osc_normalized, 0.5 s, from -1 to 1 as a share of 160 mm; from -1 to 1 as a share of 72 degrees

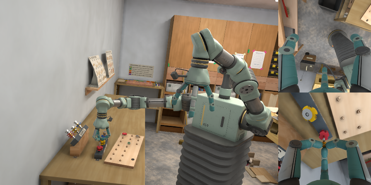R 525 -500 111, 0 0 -100, 27 96 0, 10, tips 0 -15 131, 11 6 131, -10 5 131. L 563 114 504, 0 0 -100, 0 -100 0, 142, tips 0 82 147, 71 -41 147, -71 -41 147. Base. Camera 1254 513 711, -69 -69 -22, -71 69 10

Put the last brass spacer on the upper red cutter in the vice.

[-0.004, -0.003, -0.044, 0.000, 0.000, 0.000, 1.00, 0.000, 0.000, 0.000, 0.000, 0.000, 0.000, 0.000, 0.000, 0.000, -0.002, 0.000, 0.001, 0.000, 0.000, 0.000, -1.00, 0.000, 0.000, 0.000, 0.000, 0.000, 0.000, 0.000, 0.000, 0.000, 0.000, 0.000, 0.000]
